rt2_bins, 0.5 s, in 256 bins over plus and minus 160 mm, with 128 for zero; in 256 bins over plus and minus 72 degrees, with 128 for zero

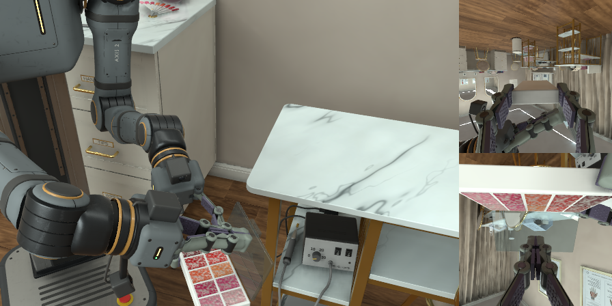R 667 197 455, 11 90 -42, -99 11 -1, 0. L 604 169 392, 94 -10 -31, 11 99 -1, 64. Camera 1045 -8 881, -74 38 -56, 45 89 1

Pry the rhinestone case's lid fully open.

0 122 98 123 129 136 126 255 119 139 126 129 128 134 129
